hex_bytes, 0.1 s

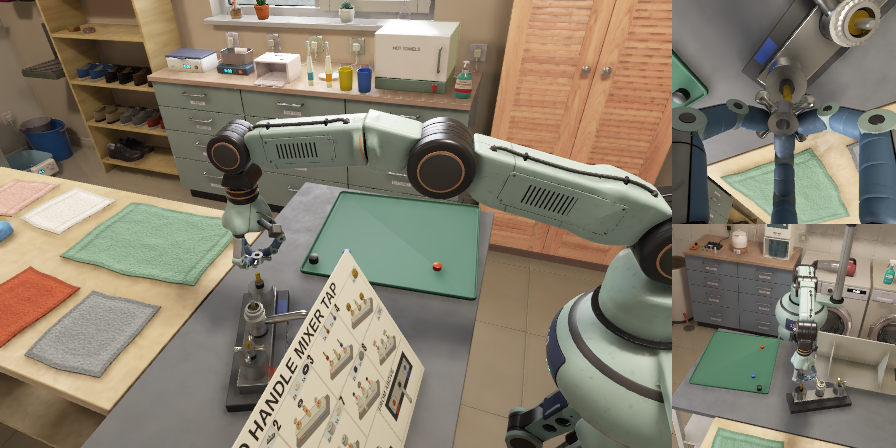R -195 579 691, -2 100 0, -97 -2 -25, 12, tips 0 -20 132, 14 10 131, -4 3 131. Base. Camera 738, -3 59 81, 100 5 0

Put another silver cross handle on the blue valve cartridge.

7FC8078017FD7F57F2FFF800800800800800800800800800800800800
